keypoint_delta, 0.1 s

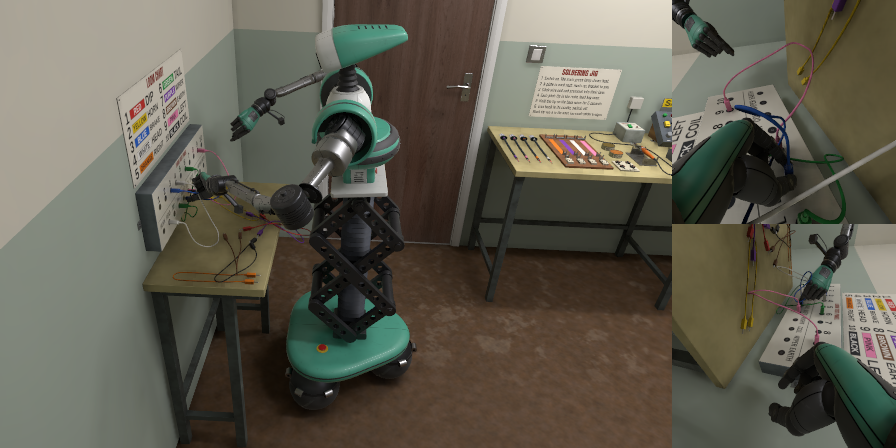R -385 788 1934, -75 66 2, -3 0 -100, 10, tips 15 29 124, 15 64 125, 7 44 74, -10 41 66, -22 39 59. L -461 845 1521, -83 55 9, -10 0 -99, 0, tips 15 -36 124, 17 -56 125, 7 -45 63, -10 -43 56, -22 -42 51. Base. Camera 1768, 2 52 85, 100 -4 0

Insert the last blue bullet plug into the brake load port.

R500500500499500500499500500t500500500i500500500m499500500r500500499l500500500 L502509503487479501486479492t503470487i504527487m500500500r500500500l501500500 B500500500
